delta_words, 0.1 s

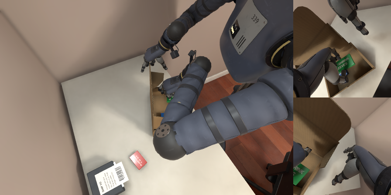R 33 609 533, 11 99 1, -99 11 -5, 72, tips 15 -12 123, 15 105 124, 6 43 74, -10 40 66, -22 39 59. L 115 647 411, 12 99 -5, 99 -12 -6, 24, tips 16 -20 106, 17 -73 107, 6 -45 62, -10 -42 56, -22 -42 51. Base. Camera 776, 0 85 52, 100 0 0

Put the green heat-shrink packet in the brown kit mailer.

Rt500501500i500499500m500500500r500500499l500500499 L left 17 down 32 away 7 tipaway 2 ccw 6 tipleft 7 close 15t500496499i501505498m500500500r500501501l500500500 B500500500
